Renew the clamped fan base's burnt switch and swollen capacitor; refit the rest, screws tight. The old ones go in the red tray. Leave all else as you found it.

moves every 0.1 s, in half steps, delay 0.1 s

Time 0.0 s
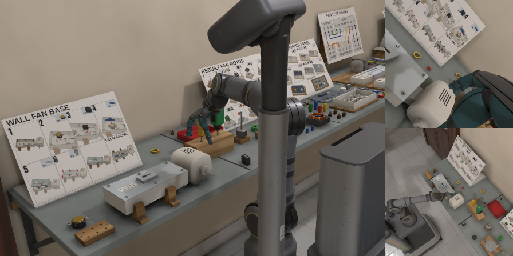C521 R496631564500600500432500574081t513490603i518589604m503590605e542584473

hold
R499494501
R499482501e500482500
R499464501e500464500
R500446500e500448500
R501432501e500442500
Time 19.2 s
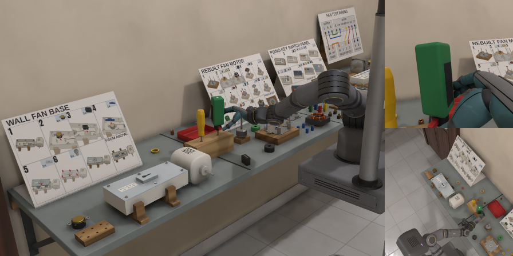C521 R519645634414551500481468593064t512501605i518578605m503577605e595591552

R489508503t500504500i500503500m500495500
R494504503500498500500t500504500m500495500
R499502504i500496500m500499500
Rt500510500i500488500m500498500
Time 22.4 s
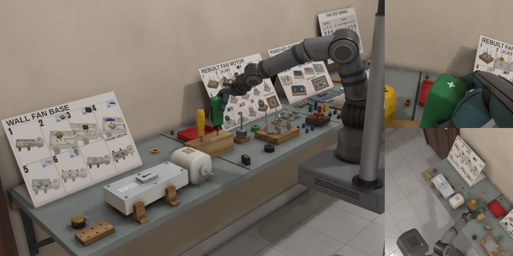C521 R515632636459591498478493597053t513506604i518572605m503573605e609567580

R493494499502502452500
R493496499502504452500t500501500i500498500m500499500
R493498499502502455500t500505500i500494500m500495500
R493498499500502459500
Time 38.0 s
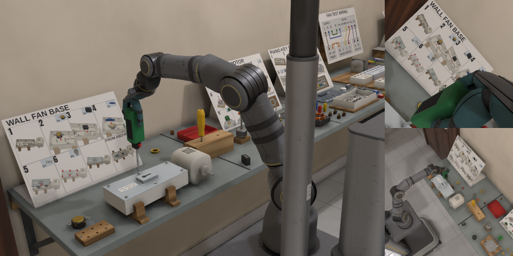C521 R447612554499600500433500574036t512514604i519562605m504563605e522568481

hold
hold
R499496501
R499484501500500500500
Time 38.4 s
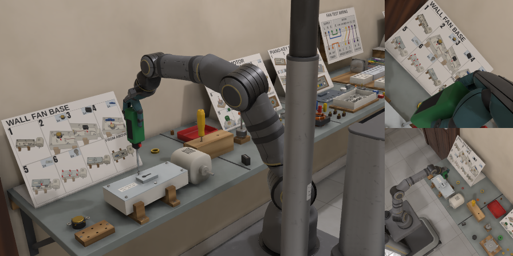C521 R448612554499600500433500574036t512514604i519562605m504563605e522568481

R500478503
R499474499t505534489
R484480488
R461490471499500499500
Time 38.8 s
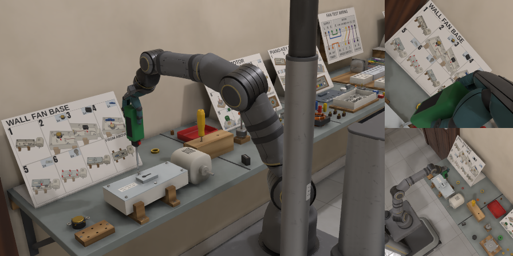C521 R447609554499600500433499574036t513514605i519562605m504563605e522568481

R429496449497498497500
R406498433496498496500
R398498427
R406502433496500499500
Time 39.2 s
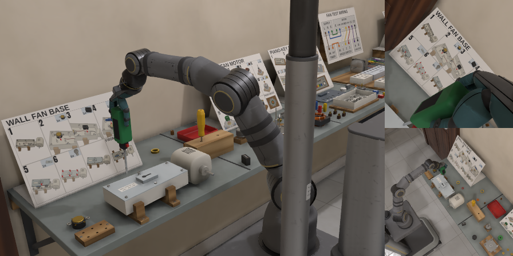C521 R435608545501600498432502573036t513514605i519562605m504563605e515571480

R431512451
R457522467497500500500
R478520485
hold
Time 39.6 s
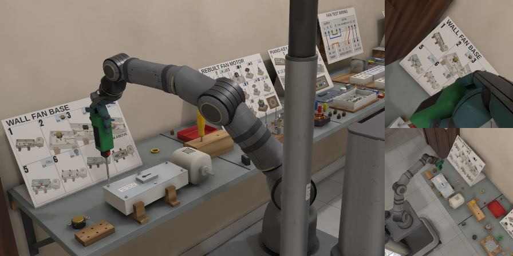C521 R425611538501600497432503573036t513514605i519562605m504563605e509575479

hold
hold
hold
R504500501
R506504500
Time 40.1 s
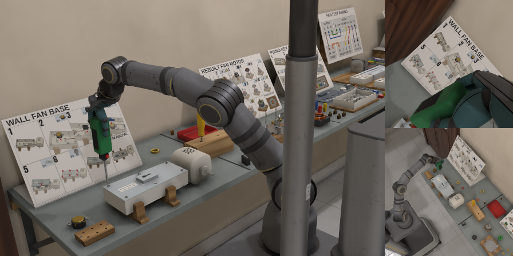C521 R425612538501600497432503573036t513514605i519562605m504563605e509575479

R506508500
R506512500
R504514501
R501516501
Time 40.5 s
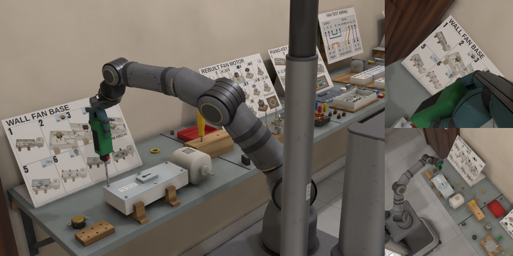C521 R426613538501600497432503573036t513514605i519562605m504563605e510575479

R501514501
R499510501
hold
R499510501
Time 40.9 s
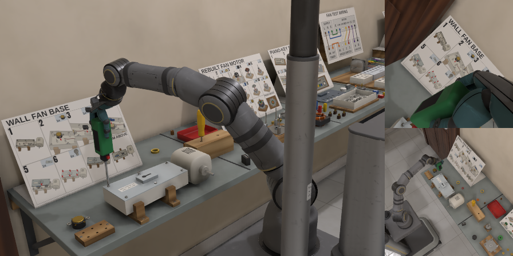C521 R426613538500600497432503573036t513514605i519562605m504563605e510575479

hold
hold
hold
R500510503
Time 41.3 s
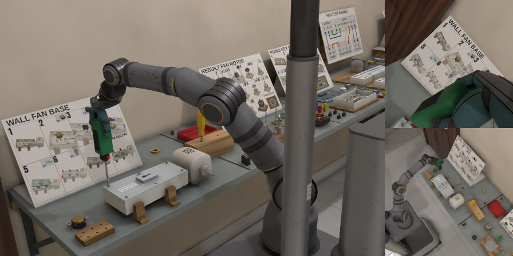C521 R426613538501600497432503573036t513514605i519562605m504563605e510575479

hold
R500510503
hold
R500510500
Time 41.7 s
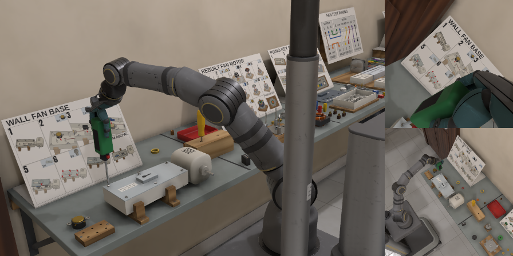C521 R426612538501600497432503573036t513514605i519562605m504563605e510575479

hold
R499508501
hold
R500508503
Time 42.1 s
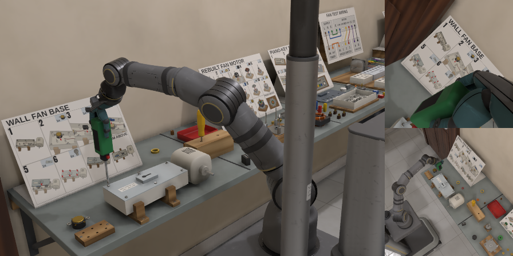C521 R426612538501600497432503573036t513514605i519562605m504563605e510575479

hold
R501510501
hold
hold
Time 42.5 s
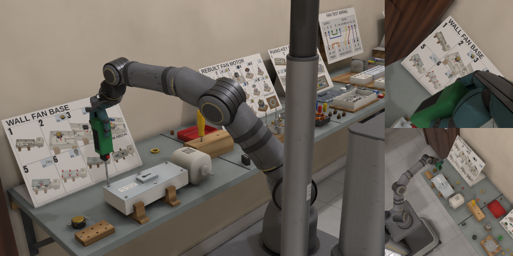C521 R426612538501600497432503573036t513514605i519562605m504563605e510575479

hold
R499510501
hold
R499510501
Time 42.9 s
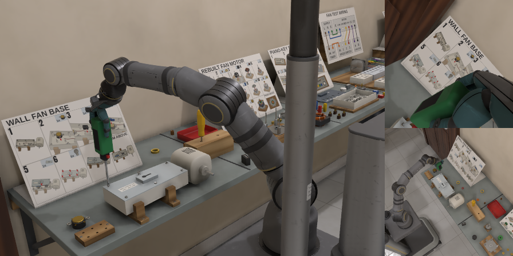C521 R426612538501600497432503573036t513514605i519562605m504563605e510575479

hold
R500510503
R500510503
hold
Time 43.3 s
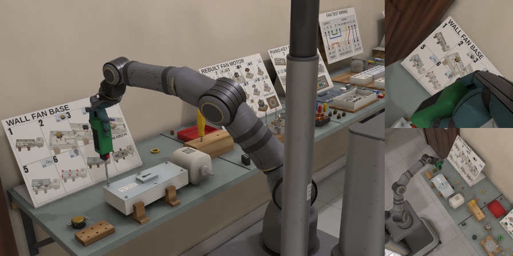C521 R426612538500600497432503573036t513514605i519562605m504563605e510575479

hold
hold
hold
R500510503
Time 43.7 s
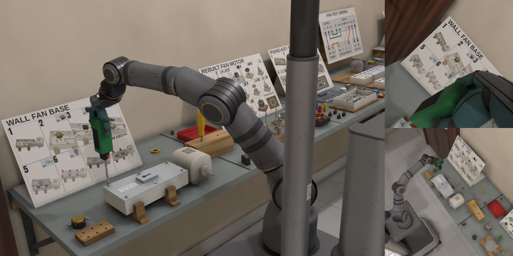C521 R426612538500600497432502573036t513514605i519562605m504563605e510575479

hold
hold
hold
R500510500
